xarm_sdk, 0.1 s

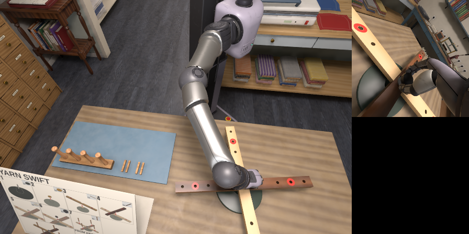R 499 -442 98, 0 1 -100, 51 86 1, 33, tips 13 17 105, 20 59 105, 5 65 105, -8 33 56. Base. Camera 507 -710 756, -46 33 -83, 63 77 -5
arm.set_servo_cartesian([499.0, -442.1, 97.8, 179.6, -0.1, 149.1])
arm.set_gripper_position(346)
arm.move_thumb(12.9, 16.8, 104.6)
arm.move_index(19.7, 59.1, 105.5)
arm.move_middle(5.4, 65.3, 105.2)
arm.move_ring(-8.1, 33.5, 55.6)
base.move(0.0, 0.0, 0.0)

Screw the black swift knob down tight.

arm.set_servo_cartesian([499.5, -442.3, 97.7, 179.9, -0.2, 137.8])
arm.set_gripper_position(22)
arm.move_thumb(14.9, 42.1, 96.5)
arm.move_index(18.6, 48.3, 101.9)
arm.move_middle(4.9, 53.1, 101.6)
arm.move_ring(-8.1, 33.5, 52.6)
base.move(0.1, -0.1, 0.0)
